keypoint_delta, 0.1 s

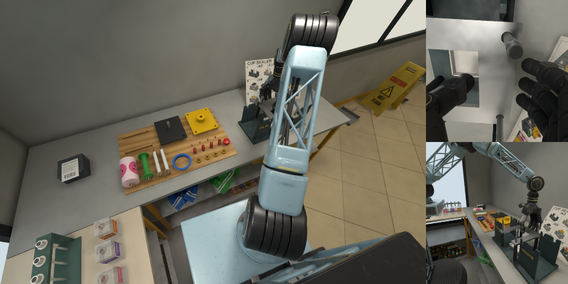R 361 744 879, 1 100 -2, -41 3 91, 65, tips 0 -46 176, 30 43 178, 0 43 178, -30 43 178. Base. Head -19 53. Camera 888, 0 80 60, 100 0 0

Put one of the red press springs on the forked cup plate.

R500486500502500496498501504t500500500i500500500m500500500r500500500
